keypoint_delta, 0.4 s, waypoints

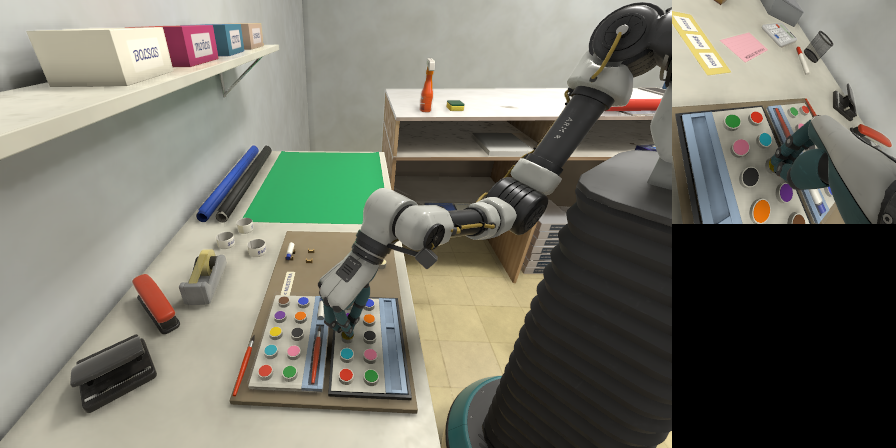R 15 478 422, 1 100 0, -80 1 -60, 0, tips 15 43 124, 24 49 125, 6 49 125, -10 43 55, -22 42 50. Base. Camera 1374, -1 52 85, 100 1 0

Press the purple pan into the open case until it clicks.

R505501537502500503495500498t502511495i498495498m500496497r499500500l501499501 B500500500
